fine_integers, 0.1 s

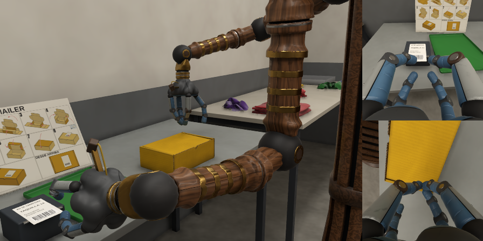R 624 -93 931, -9 11 -99, 83 -53 -14, 6, tips 0 -13 179, 11 0 179, -1 13 179, -92 0 179. L 415 617 915, 94 -7 -34, 19 -72 67, 44, tips 0 32 179, 32 0 179, 0 -32 179, -32 0 179. Base. Camera -190 1010 1255, 58 -78 -23, -80 -60 -2
62385,-9301,93139,-26318,-14364,392,593,0,-1262,17929,1095,15,17913,-60,1292,17920,-9235,14,17880,41546,61667,91458,20959,7864,14282,4389,0,3155,17872,3205,-17,17885,-29,-3195,17887,-3151,12,17897,0,0,0

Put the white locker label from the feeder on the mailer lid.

63441,-10293,93441,-27653,-11082,416,385,0,-1153,17921,711,11,17728,9,1181,17923,-9258,-25,17904,43842,63676,88544,20993,7994,14288,4407,0,3136,17857,3204,-1,17812,-29,-3244,17900,-3144,18,17901,-7,-6,-1
